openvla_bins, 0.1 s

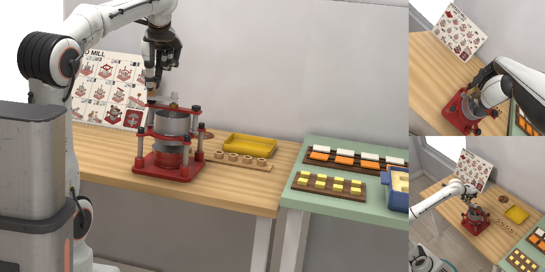R -158 -158 1557, -10 94 32, 7 -32 95, 14, tips 21 48 175, 33 83 178, 7 85 177, -14 61 80, -31 60 72. Base. Camera 596, 8 -95 -30

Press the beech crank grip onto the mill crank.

128 129 125 129 117 125 1 128 128 128 128 128 128 128 128 128 128 128 128 128 128 128 128 128 128
